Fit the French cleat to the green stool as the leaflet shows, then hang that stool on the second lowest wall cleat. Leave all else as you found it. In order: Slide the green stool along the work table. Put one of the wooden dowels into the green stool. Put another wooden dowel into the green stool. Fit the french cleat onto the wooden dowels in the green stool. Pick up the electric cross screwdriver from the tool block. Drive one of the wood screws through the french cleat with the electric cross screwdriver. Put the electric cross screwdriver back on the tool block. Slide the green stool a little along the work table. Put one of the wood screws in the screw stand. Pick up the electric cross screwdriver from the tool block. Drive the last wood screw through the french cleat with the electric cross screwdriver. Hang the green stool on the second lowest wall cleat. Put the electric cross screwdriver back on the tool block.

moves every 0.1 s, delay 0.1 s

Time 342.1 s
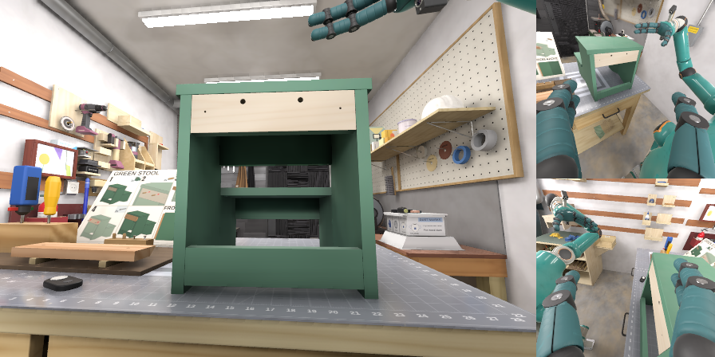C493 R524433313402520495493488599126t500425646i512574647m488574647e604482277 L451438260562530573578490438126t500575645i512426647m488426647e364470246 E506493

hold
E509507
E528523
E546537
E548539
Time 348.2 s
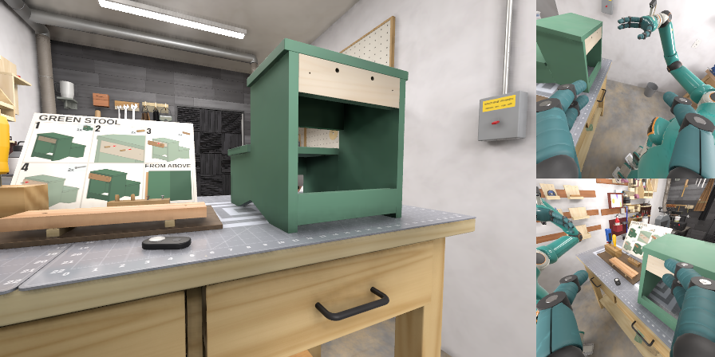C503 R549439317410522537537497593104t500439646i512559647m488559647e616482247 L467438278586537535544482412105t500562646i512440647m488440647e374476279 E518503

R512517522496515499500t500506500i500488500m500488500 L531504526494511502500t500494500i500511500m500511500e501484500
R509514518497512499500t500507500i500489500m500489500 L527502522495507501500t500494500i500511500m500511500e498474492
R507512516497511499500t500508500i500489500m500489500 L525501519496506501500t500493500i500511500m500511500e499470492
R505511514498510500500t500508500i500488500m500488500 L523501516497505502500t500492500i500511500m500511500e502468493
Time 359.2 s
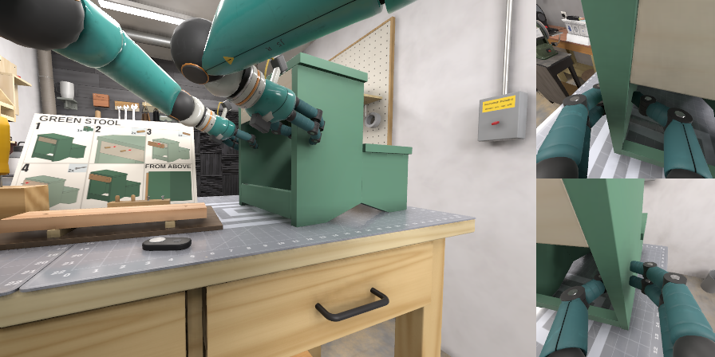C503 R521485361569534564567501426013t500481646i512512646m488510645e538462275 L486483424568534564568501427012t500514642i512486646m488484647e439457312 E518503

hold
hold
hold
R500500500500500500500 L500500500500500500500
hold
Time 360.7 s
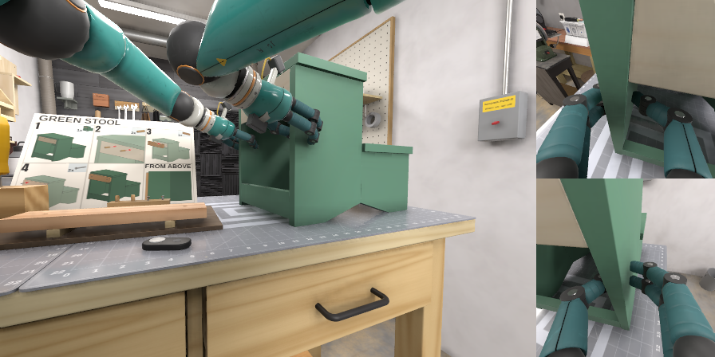C503 R521485361570534562566502425014t500480646i512512646m488511645e535463274 L486483424569534564567502426014t500515643i512485647m488484647e440460312 E518503

Rt500498500i500503500m500503500 L501500500t500502500i500498500m500498500
Rt500498500i500504500m500504500 Lt500503499i500497499m500497499
R500500500t500494499i500509500m500510500 Lt500509501i500490499m500490499
Rt500486499i500517501m500518501 Lt500518502i500483500m500484499
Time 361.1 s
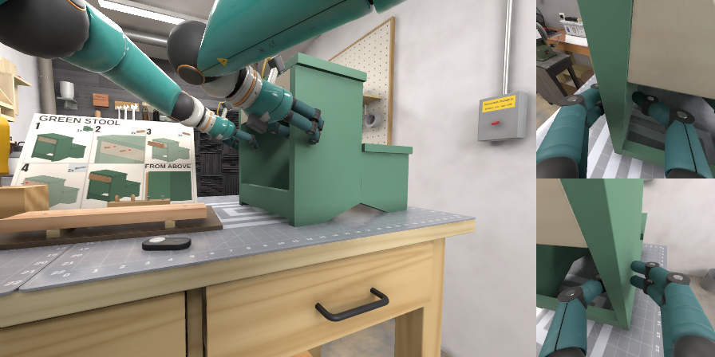C503 R521485361570534563566501425021t500477647i512516646m488514646e536463275 L486483424569534564567502426020t500518643i512482647m488481647e440460312 E518503

Rt500489499i500516501m500517501 Lt500514502i500486500m500487499
Lm500493500
Lt500503501
hold
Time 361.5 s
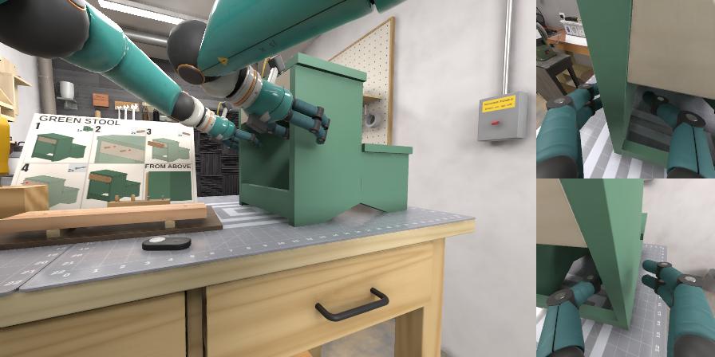C503 R521485361570534563566501425049t500466646i512532647m488531646e536463275 L486483424569534564567502426049t500533645i512467646m488467646e440460312 E518503

hold
R492500495499498499500m500501500 L494500497499499499500
R477499487499497499500e490490496 L484502491499498499500
R467498482e478486492 L476501485e463476490
R464498481e473491489 L470500482
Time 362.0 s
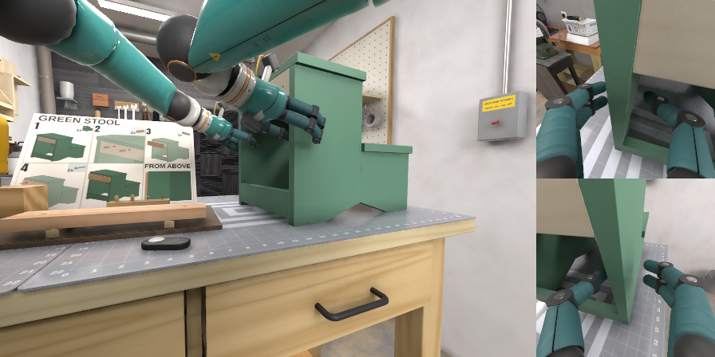C503 R514484357568534565569500427050t500465646i512533647m488533646e531459273 L482484421568534565569500428050t500534646i512467646m488467647e430452310 E518503

R471499485500500500500 L473498485
R486500492 L487499492
hold
L501501500
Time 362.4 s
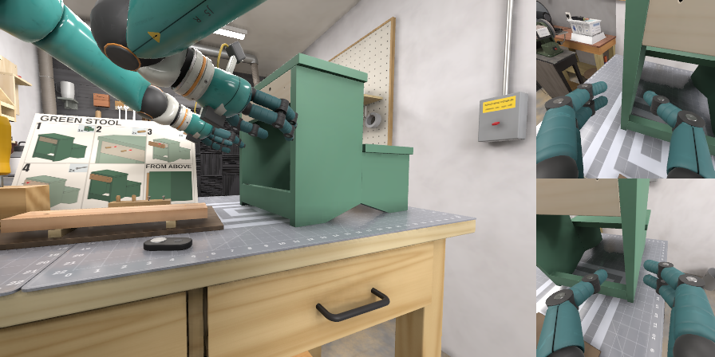C503 R505485352568534565569500427050t500465646i512533647m488533646e525459271 L473484416568534565569500428050t500534646i512467646m488467647e422449307 E518503

hold
hold
hold
hold
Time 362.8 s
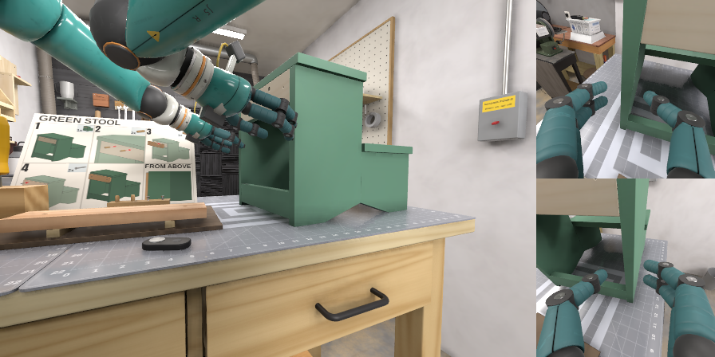C503 R505484352568534565569500427050t500465646i512533647m488533646e525459271 L473484416568534565569500428050t500534646i512467646m488467647e422448307 E518503

R500501501 L500501502
hold
hold
hold
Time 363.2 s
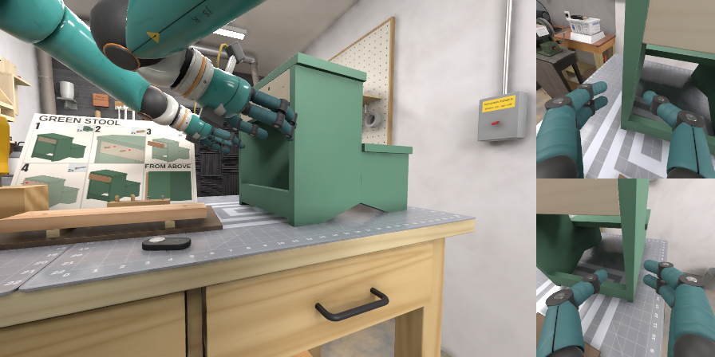C503 R505485352568534565569500427050t500465646i512533647m488533646e525459271 L473484417568534565569500427050t500534646i512467646m488467647e422449307 E518503

Lt500501500i500499500m500499500
Lt500510502i500491502m500491502
Lt500520504i500478503m500477503
Lt500531502i500466501m500470501
Lt500532498i500468498m500472499
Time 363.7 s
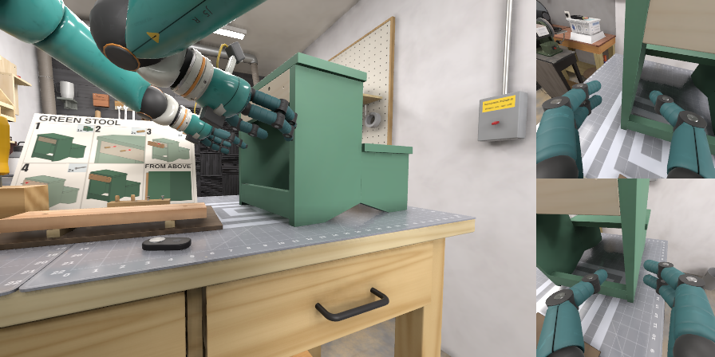C503 R505485352568534565569500427050t500465646i512533647m488533646e525459271 L473484417568534565569500428090t500553649i512447650m488447650e422449307 E518503

Lm500479497
Lt500512497
hold
Lt500501499
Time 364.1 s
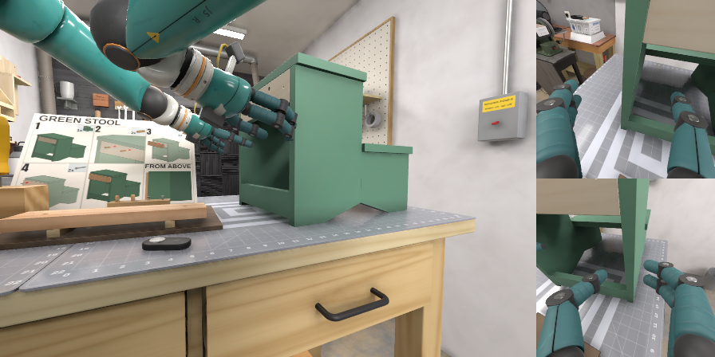C503 R505485352568534565569500427050t500465646i512533647m488533646e525459271 L473484417568534565569500428126t500576646i512426647m488427647e422449307 E518503

R499494500498498500500t500505500i500495500m500495500 L497500499500498498500t500493500i500506500m500506500
R499479498493492501500 L491500495501492494500t500488500i500512500m500512500
R498465495490487501500t500505500i500495500m500495500 L486498491501488490500t500489500i500511500
R499457492489485501500t500505500i500494500m500495500 L485498489500486489500t500491499i500510499m500510499
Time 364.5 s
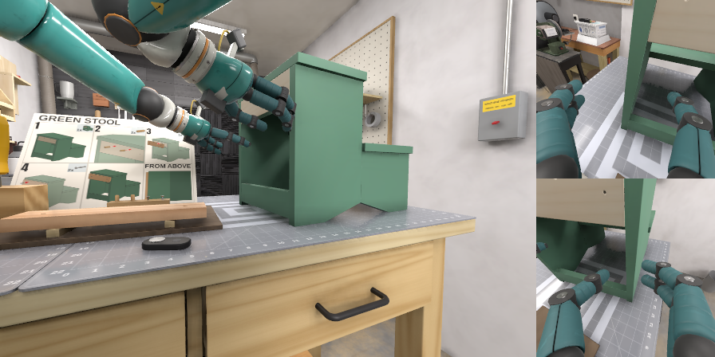C503 R504476351561540568576495435042t500470646i512529647m488529646e531451271 L469484415564528572576494435111t500565646i512437647m488437647e413448304 E518503

R499460492491486501500t500505500i500494500m500495500 L487499491500487490500t500493499i500511499m500510499
R500468494494488501500t500505500i500495500m500495500 L491499494500491492500t500494500i500511500m500510500
R501477496496491501500t500505500i500494500m500495500 L493499497500493493500t500494500i500512500m500511500
R502479496497492501500t500505500i500494500m500495500 L494499497500494493500t500493500i500513496m500512498
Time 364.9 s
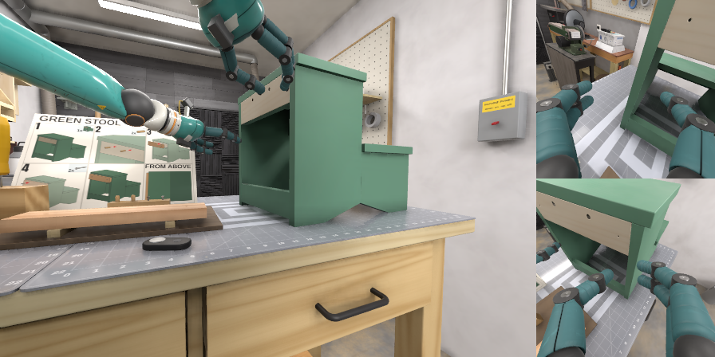C503 R503463349548548574586490450031t500475646i512523647m488524646e539442269 L465484412555521581583485447093t500558646i512448647m488447647e402455301 E518503

R501478496497491501500t500505500i500494500m500495500 L491497497500494494500t500492500i500512493m500511495
R502474494497490501500t500505500i500494500m500495500 L488494496500492492500t500492500i500513485m500512488
R504471493496488501500t500505500i500494500m500495500 L488494496500490491500t500492498i500512487m500512486
R506470494496486501500t500505500i500494500m500495500 L486494496500489490500t500491494i500511491m500511489
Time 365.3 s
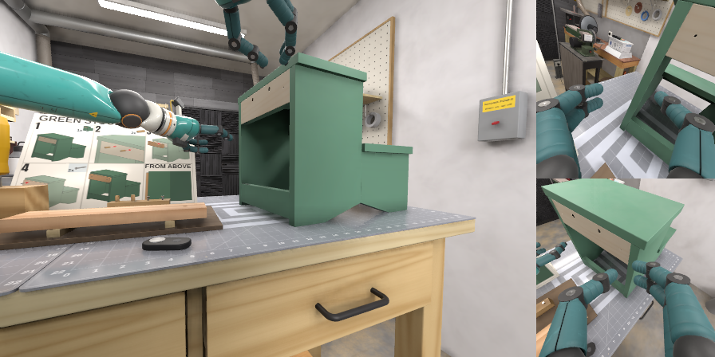C503 R504452346536552578593489464019t500481646i512516647m488518646e547435267 L460483411547517586587476457068t500549646i512466636m488463639e394469298 E518503

R510468494497484502500t500505500i500494500m500495500 L485493495500488488500t500491491i500510497m500510494
R512469494497483503500t500505500i500494500m500495500 L482493494499488486500t500490488i500512499m500510498
R515472496497482503500t500505500i500494500m500495500 L481493493498488486500t500489489i500510500m500512500
R517476497497482503500t500505500i500494500m500495500 L481494492497488487500t500490493i500505500m500505500
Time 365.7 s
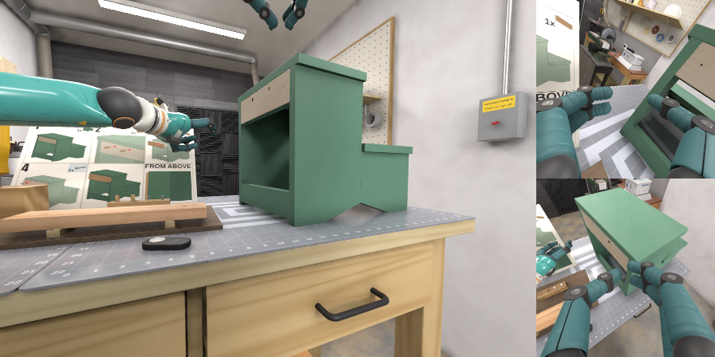C503 R508437343511557582599492493005t500488646i512508647m488512647e564430263 L452480408532511594587457475038t500534633i512480630m488478631e388483295 E518503

R520481499498482503500t500505500m500495500 L480494490496488487500t500492497i500503500m500505500
R522485500499482503500t500505500m500495500 L478495486495488487500t500494499i500502500m500503500
R525489501499482504500t500501500m500499500 L476497480493489487500t500495500
R527493501499481504500t500508496i500493496m500494497 L474499472491490488500t500493500e479484479
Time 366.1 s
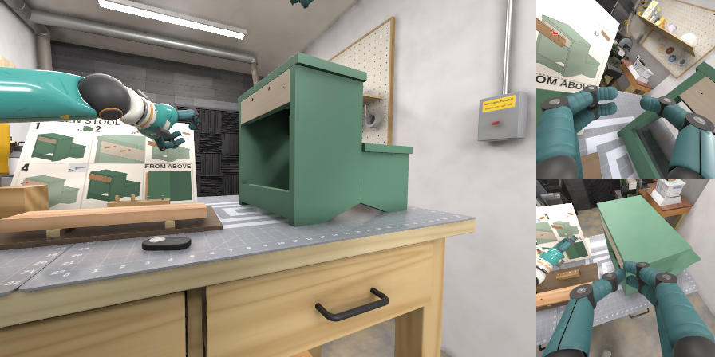C503 R518430343486559580598497520000t500493646i512505647m488507647e580433260 L442478401517513598579439494026t500525629i512483630m488483631e383485290 E518503

R530499500500481504500t500520488i500484491m500485492 L472502464489492490500t500494500e475472472
R532503498501482504500t500530479i500476485m500476486e536526495 L474505458487493493500t500495500e475464467
R533509496501482503500t500525484i500479488m500481490 L477510456485495496500t500499499i500501500m500502499
R532511493502482503500t500516489i500485492m500487493 L480511455485495498500t500497498i500503499m500504499
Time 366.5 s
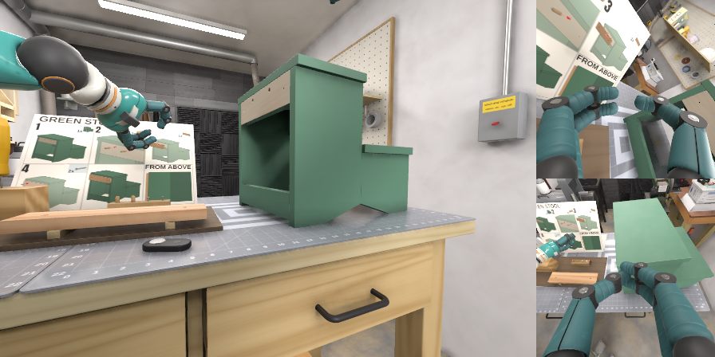C503 R531431342461556573588501547000t500501641i512499644m488501644e596444257 L430481383509529595571431515019t500519630i512484630m488483631e372470276 E518503

R532509488504482503500t500508495i500492496m500493497 L482511453484495499500t500499500i500501500m500501500
R527507487505486502500t500502498i500497499m500498499 L485512452483494499500t500499501i500499501m500499501
R514504493503493501500t500497501i500502501m500503501 L487511454483493499500i500498501e508448466
Rt500495502i500504502m500505502 L487510458483491499500
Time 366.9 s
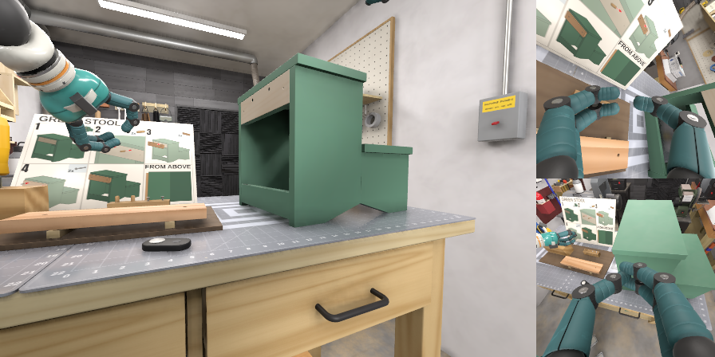C503 R541434337445551567578500563000t500498642i512500645m488502645e606453253 L423486363501550587567435537017t500518630i512484631m488484631e372445259 E518503

L487509462483490499500m500499500
Rt500496501i500503501 L489508465484490499500
L491505469485489499500
Rt500496501 L491504472486488498500
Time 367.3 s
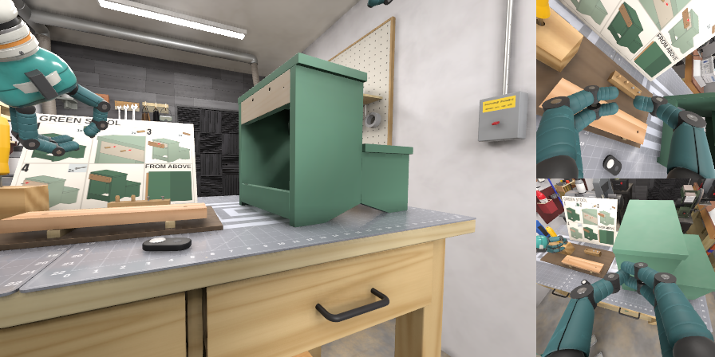C503 R541434338445551566577501563000t500496642i512501645m488506646e606453253 L419489346489569572557445561018t500518630i512483631m488483631e375435251 E518503

R500500500i500503501 L490504474486488498500
L490503477487488498500
Ri500504501m500499500 L489502478487487497500
Ri500503501 L488502479487486497500
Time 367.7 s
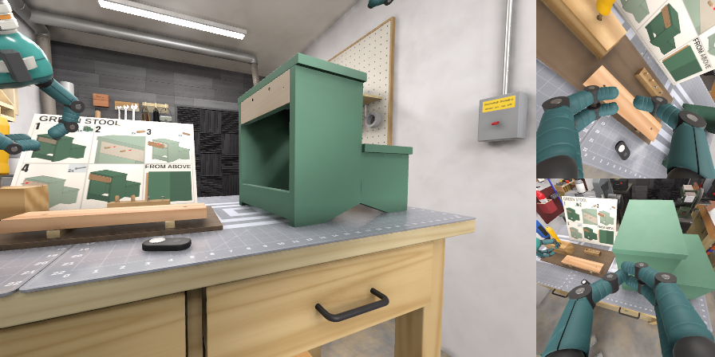C503 R541434338445551566577501563000t500494643i512503646m488506646e606453253 L414491335480582554541457580018t500518630i512483631m488483631e377432248 E518503

Rt500503498i500498499m500496498 L488502480488486498500
Rt500517490i500486493m500486493 L489502485490489499500
Rt500528481i500476486m500477487 L495500493
Rt500526482i500477486m500478487 L499500499499499500500
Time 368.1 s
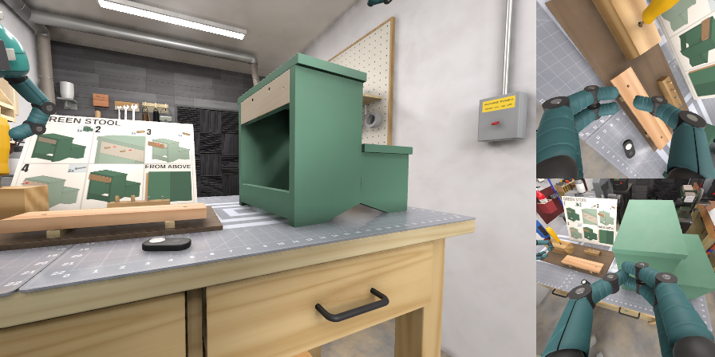C503 R541434338445551566578501563000t500497641i512502645m488502644e606453253 L410492328476589539527467591018t500518630i512483631m488483631e377431248 E518503

Rt500517488i500484490m500485491
Rt500510493i500490494m500491495
Rt500504497i500495498m500496498 L500500500 B502499501
Rt500499500i500500501m500501500 B508496504
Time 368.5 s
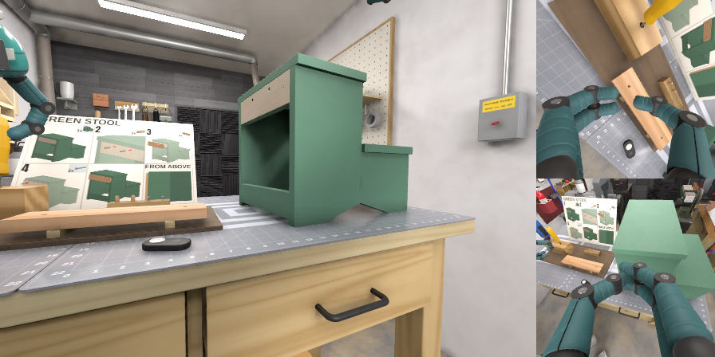C503 R541434338445551567578501563000t500500640i512500644m488500644e606453252 L410492328475589539527468591018t500518630i512483631m488483631e377431248 E518503

Rt500493502i500505502m500505502 B518492509
Rt500493503i500505502m500506502 B528488515
Rm500505502 B537484520
B544480524
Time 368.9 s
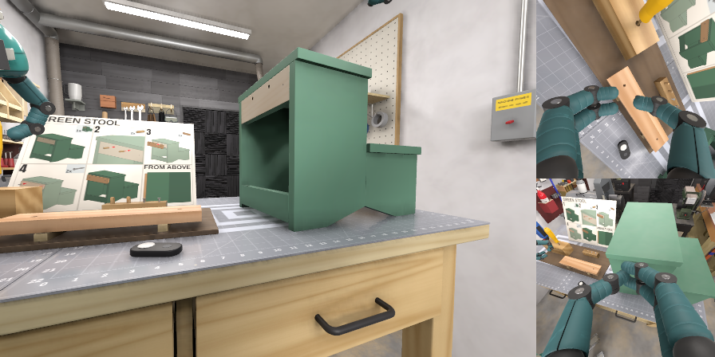C503 R541434338446551567578500563000t500494642i512504646m488506646e607453253 L410492328475589539527467591018t500518630i512483631m488483631e378431249 E518503

Rm500501501 B550477527
Rt500510495i500491496m500491496 B555476530
Rt500497502i500502501m500499501 B559475532
Rm500500501 L500501502 B560474532
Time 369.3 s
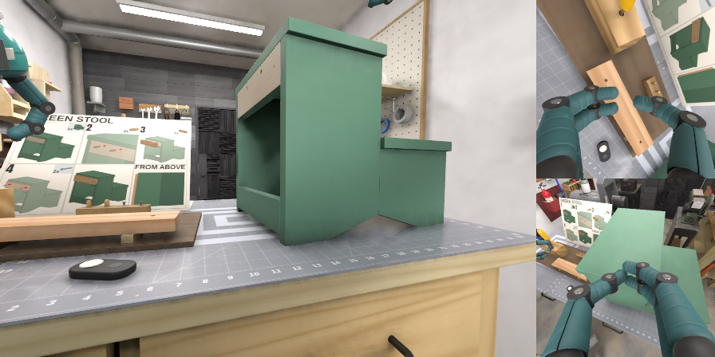C503 R541434338445551567578501563000t500495642i512503646m488504645e606453253 L410492328475589539527467591018t500518630i512483631m488483631e377431248 E518503

Rt500495503 B560474532
Rt500499501i500501500 B558475532
Rt500501501m500499500 B554477530
Ri500499500 B549479526
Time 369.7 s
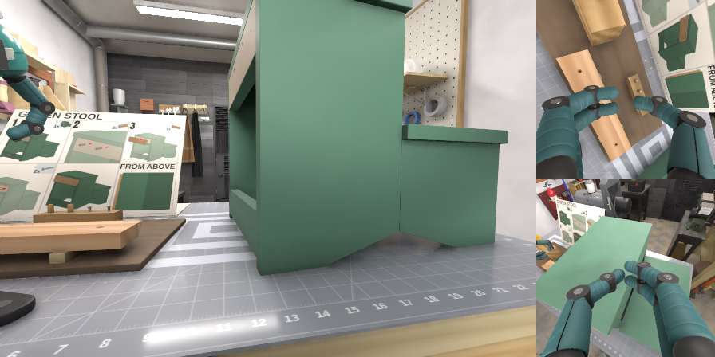C503 R541434338445551566578501563000t500491645i512506647m488505647e604453249 L410492328475589539527467591018t500518630i512483631m488483631e375431247 E518503

Rt500509495i500489495m500490495 B543481523
Rt500522486i500479489m500480489 B535484519
Rt500530477i500473483m500473483 B526488514
Rt500524484i500480488m500480488 B516493509
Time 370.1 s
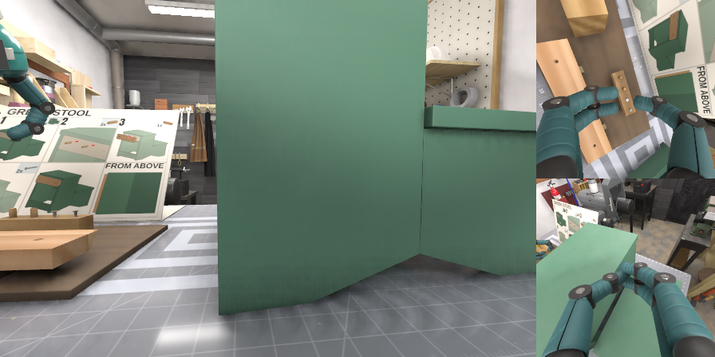C503 R541434338445551566577501563000t500498641i512499644m488498644e606453252 L410492328475589539527468591018t500518630i512483631m488483631e377431248 E518503

Rt500515490i500487492m500487492 B506497504
Rt500507496i500494497m500494497
Rt500502498i500499499m500498499
Rt500496502i500503502m500503502
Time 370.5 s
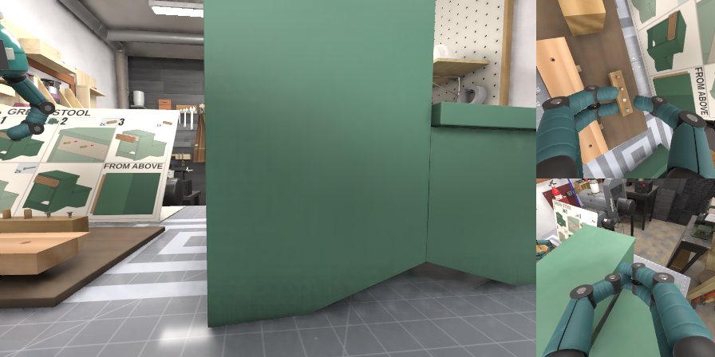C503 R541434337445551566577501563000t500498640i512498644m488497643e607453253 L410492328475589539527467591018t500518630i512483631m488483631e378431248 E518503

Rt500492503i500506503m500506503
hold
Rt500493502i500505502m500505502
hold
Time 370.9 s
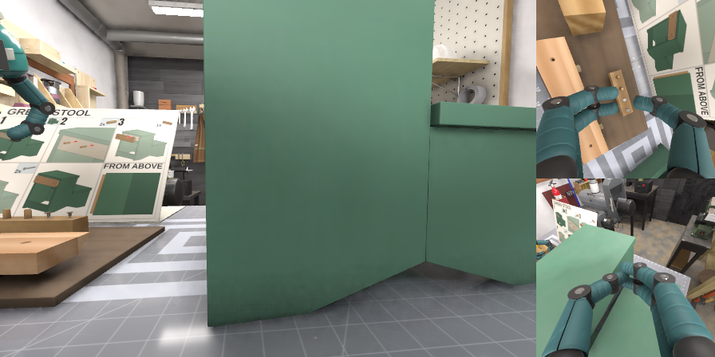C503 R541434338445551566578501563000t500496641i512500645m488500645e606453252 L410492328475589539527468591018t500518630i512483631m488483631e377431248 E518503

Rt500493502m500505502
hold
R500502500500499500500i500501500 L501500501
R500514501502495501500t500511496i500491496m500492496 L504499504497496496500
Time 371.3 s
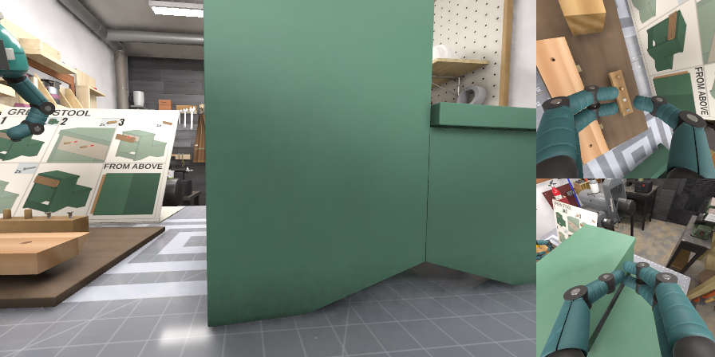C503 R541434338445551566577501564000t500489643i512504647m488504647e606453253 L410492328475589539527467591018t500518630i512483631m488483631e377431248 E518503

R500528503503489501500t500524487i500481489m500481489 L508499508493492492500
R501537503503486502500t500530480i500475484m500475484 L509508508490491492500
R501538500502486502500t500522485i500482488m500482488 L506519504489492493500
R496532498501488501500t500512492i500488493m500489493 L496529501490494494500
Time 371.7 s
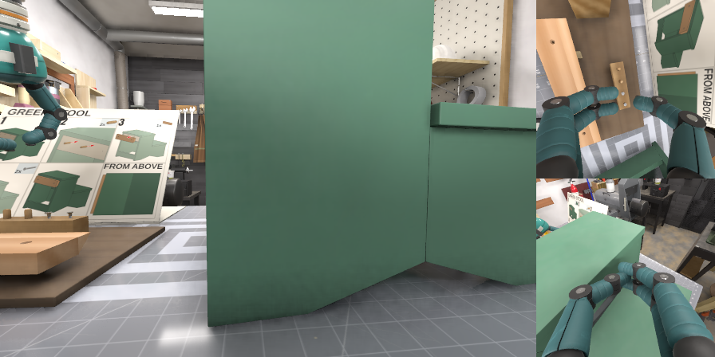C503 R541449338433547557564499577000t500500639i512498643m488497643e610466252 L414496330482595524513478597018t500518630i512483631m488483631e376438259 E518503

R489523498500491501500t500506496i500494497m500494497 L486534501491496495500
R488517500499493500500t500500499i500499500m500499500 L481530506491495494500
R491513501499495500500t500495502i500503502m500503502 L481521511491493492500
R495508501499497500500t500491504i500506503m500506503 L487512510492493492500
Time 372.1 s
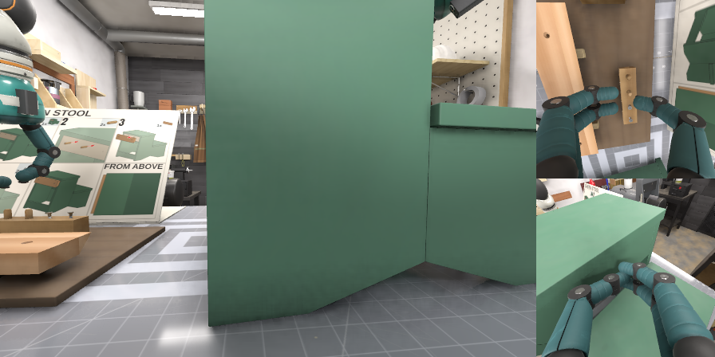C503 R537457338426547549555500583000t500497639i512499644m488499644e609472255 L407508333490599509503492600018t500518630i512483631m488483631e374445264 E518503

R498505500500498500500 L494507507494495493500
Rt500493503i500505502m500505502 L498503504496497495500
L499503503497497496500
Rt500510495i500492496m500492496 L499502502
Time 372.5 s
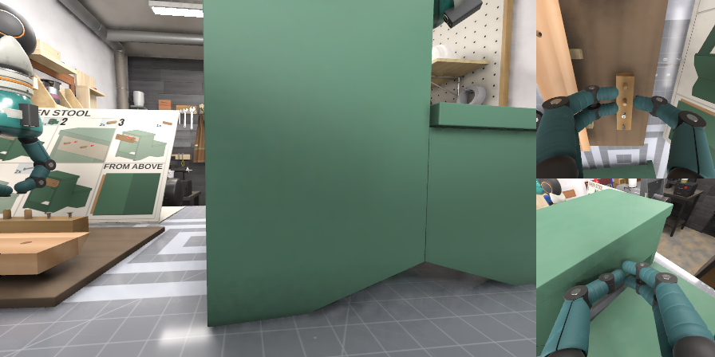C503 R536458338425547547554500584000t500490643i512505647m488504647e608473255 L406511335499600501496499600018t500518630i512483631m488483631e378442266 E518503

Rt500523487i500481489m500481489 L499501501499499499500
Rt500530480i500475484m500475484
Rt500521487i500482489m500482489
Rt500512493i500489494m500489494
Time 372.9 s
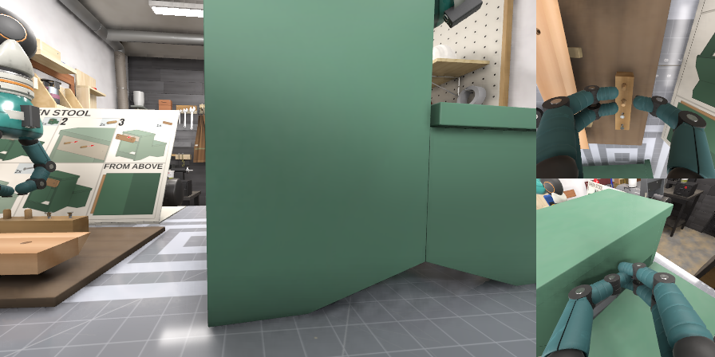C503 R536458338425547547554500584000t500499639i512498644m488498644e608473255 L405511335500600500495500600018t500518630i512483631m488483631e378442266 E518503

Rt500505497i500494497m500494497
Rt500500499i500498500m500499500
Rt500494502i500503502m500503502
Rt500491504i500506503m500506503
hold
Ri500505502m500505502 E501500
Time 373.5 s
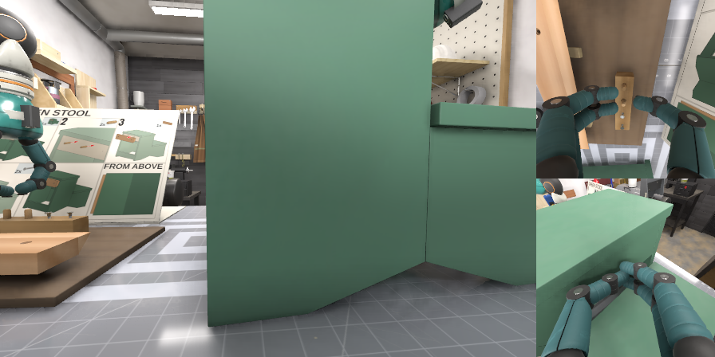C503 R536458338425547547554500584000t500493641i512503646m488503646e609473255 L405511335500600500495500600018t500518630i512483631m488483631e378442266 E518503

E511496
Rt500499500i500501500m500501500 E525490
Rt500501500i500499499m500499499 E531487
E524490
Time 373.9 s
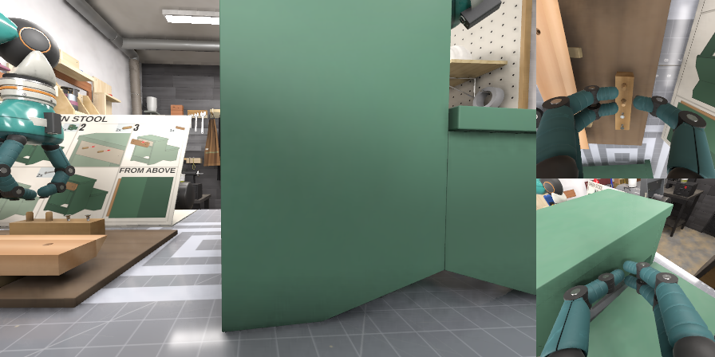C501 R544459335429547553560500580000t500490643i512505647m488505647e610474247 L414512343500600500503500600018t500518630i512483631m488483631e381443276 E522501

Rt500502501i500498500m500498500
Ri500499500
Ri500499500m500499500
Ri500499499m500499499
Rt500501500
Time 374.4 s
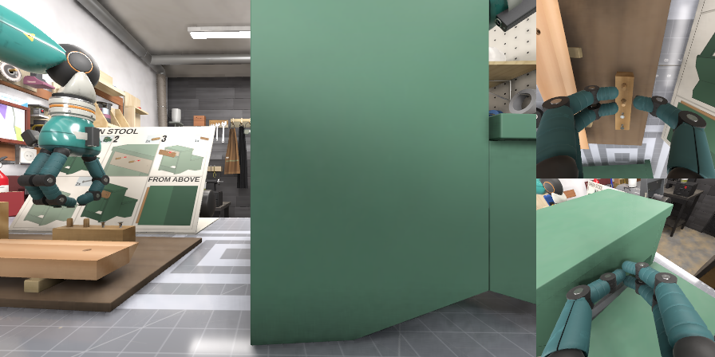C500 R549459333432547556564500577000t500492644i512503646m488503646e611474242 L419512347500600500508500600018t500518630i512483631m488483631e384443282 E525500

hold
Rt500508497i500493497m500493497 L500502500
Rt500521489i500483491m500483491 L501508499500499499500
Rt500530479i500475484m500475484 L501513497
Rt500523485i500481488m500481488 L500514497
Rt500515491i500487493m500487493 L501512499
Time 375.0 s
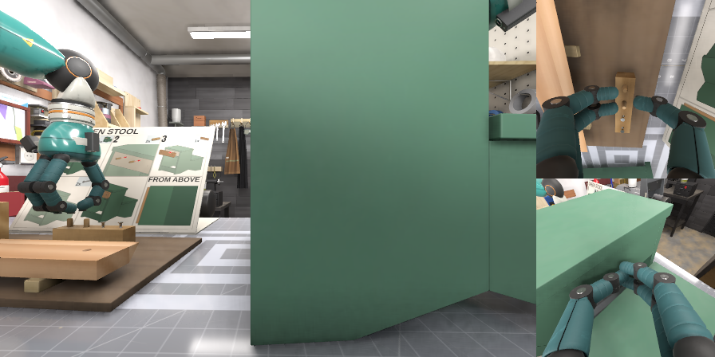C500 R549460333432547556564500577000t500499641i512498643m488498643e611474242 L420516346500600500507500600018t500518630i512483631m488483631e383445282 E525500

Rt500506496i500494497m500494497 L501510500
Rt500501499i500499500m500499500 L500508500
Rt500495502i500504502m500504502 L500505500
Rt500493502i500505502m500505502 L500503500
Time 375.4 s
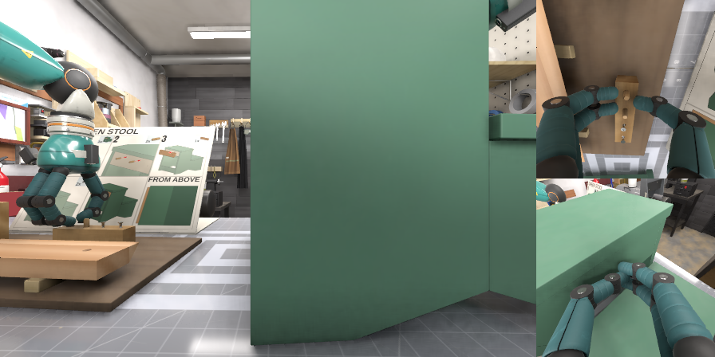C500 R549460333432547556564500577000t500497641i512499644m488499644e611474242 L420520346500600500507500600018t500518630i512483631m488483631e383445282 E525500

hold
Ri500504502m500504502
Rt500494502 Lt500494500i500505500m500505500
Ri500504502m500504502
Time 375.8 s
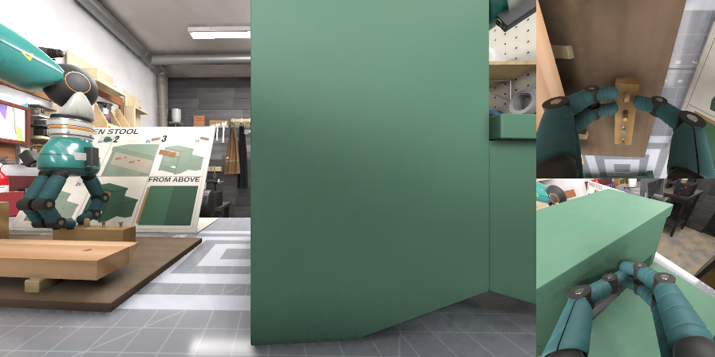C500 R549459333432547556564500577000t500495641i512500645m488500645e611474242 L420521346500600500507500600018t500518630i512483631m488483631e383445283 E525500

Ri500504501m500504501 Li500505500m500505500
Lt500497500i500504500m500504500
Rt500513493i500490494m500490494 Lt500500499i500501499m500502499
Rt500526484i500479488m500479488 Lt500499499i500502499m500502499
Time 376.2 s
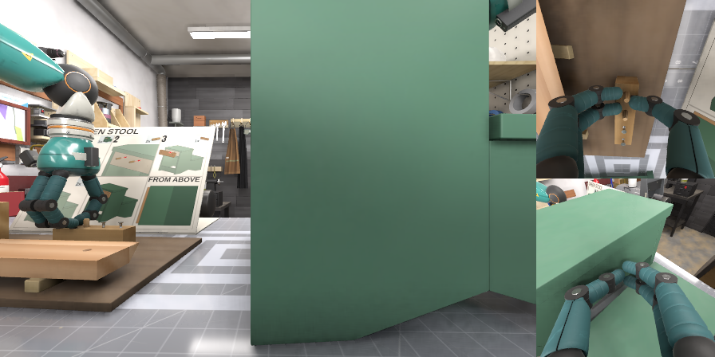C500 R549460333432547556564500577000t500490643i512504646m488504646e611474242 L420521346500600500507500600006t500512630i512489631m488489631e383445283 E525500

Rt500529480i500476485m500476485
Rt500520487i500483490m500483490
Rt500511493i500490494m500490494 Lt500497501i500503501m500504501
Rt500505497i500495498m500495498 Lt500496501i500504501
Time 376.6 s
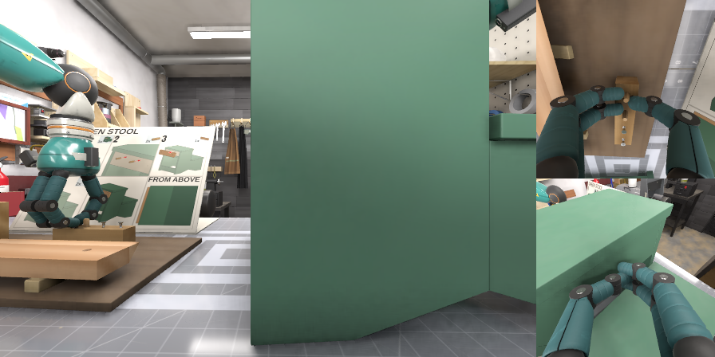C500 R549460333432547556564500577000t500500639i512498643m488498643e611474242 L420521346500600500507500600005t500512629i512490630m488490630e383445283 E525500

Rt500499500i500499500m500499500 Lt500498500i500502500m500505500
Rt500494502i500504502m500504502 L500500500t500500499i500501499m500500499
R497500500t500491503i500506503m500506503 L500498500t500499498
R493500499 L500494500t500497498i500503498m500500499
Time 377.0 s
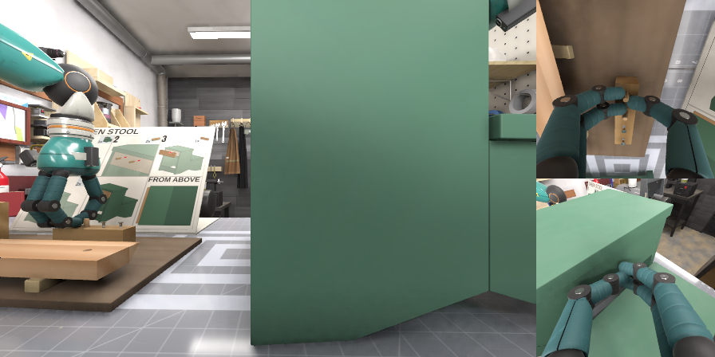C500 R549460333432547556564500577000t500496640i512500645m488500645e611474242 L420520346500600500507500600001t500510630i512491631m488494630e383445282 E525500

R491500499i500505502m500505502 L500492500t500497499i500503499
R491500499t500500501i500500499m500500499 L500492500
R492500499t500516493i500487493m500487493 L500485500
R490500499t500526484i500477486m500477486 L500476501
